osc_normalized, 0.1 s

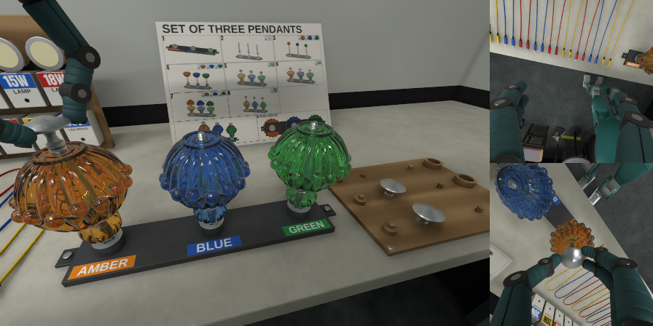R 407 85 182, 0 0 -100, -75 67 0, 29, tips 0 -23 145, 12 22 146, -12 23 147. L 335 372 292, 0 0 -100, 7 -100 0, 126, tips 0 75 145, 12 -74 147, -12 -74 147. Base. Head -18 32. Camera 193 -27 242, 80 -26 -53, -31 -95 0

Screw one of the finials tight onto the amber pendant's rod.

[-0.002, -0.005, -0.001, -0.010, 0.005, -0.329, 0.78, 0.000, 0.000, 0.000, 0.000, 0.000, 0.000, 0.000, 0.000, 0.000, 0.000, 0.000, 0.000, 0.000, 0.000, 0.000, -1.00, 0.000, 0.000, 0.000, 0.000, 0.000, 0.000, 0.000, 0.000, 0.000, 0.000, 0.000, 0.000, 0.000, 0.000]
